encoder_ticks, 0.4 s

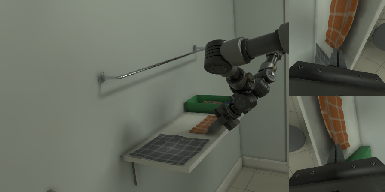R joints 72 35 -124 109 9 -54 19, 568 -150 847, 74 26 -62, 64 0 76, 2. L joints 81 -1 -126 96 -65 -62 103, 565 54 847, 76 0 -65, -65 0 -76, 2. Torso joints 784. Base. Camera 41 1253 1339, 57 -79 -23, -82 -56 -12
2872,2444,642,3283,2148,1432,2266,2,2970,2034,612,3142,1306,1346,3224,2,784,0,0,2048

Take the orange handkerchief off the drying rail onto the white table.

2870,2444,641,3285,2154,1429,2260,14,2970,2034,612,3142,1305,1343,3225,14,784,0,0,2048
